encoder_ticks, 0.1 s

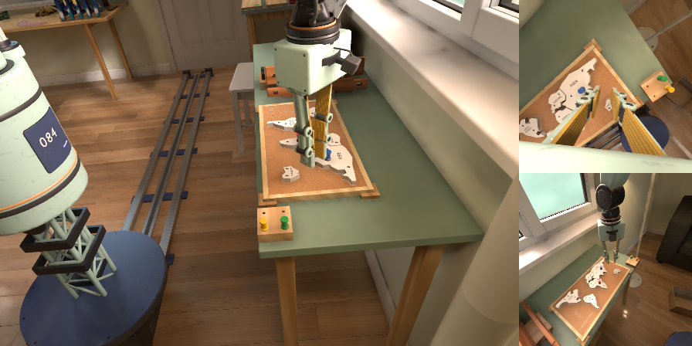R joints 8 50 110 0 19 39, 752 -105 93, 1 0 -100, -74 -68 -1, 28. Torso joints 168. Camera 660 -680 504, -4 78 -62, 99 -3 -10
2143,2617,3305,2053,2263,2488,28,168

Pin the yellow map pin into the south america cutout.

2187,2607,3343,2043,2243,2419,28,168
